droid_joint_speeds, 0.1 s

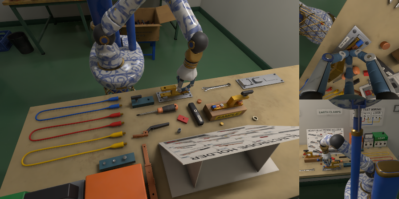R joints -89 43 -55 101 36 60 10, 361 340 46, 0 -7 -100, 98 19 -1, 3, tips 0 -9 146, 9 4 146, -8 5 146. Torso joints 450. Base. Camera 812 67 583, -61 14 -78, 22 98 1

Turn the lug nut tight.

[0.11, -0.45, 0.28, 0.16, -0.34, -0.27, -1.19, 0.98, 0.000, 0.000, 0.000, -0.019, 0.011, -0.009, 0.000, 0.000, 0.000, 0.001, 0.000, 0.000, 0.00]
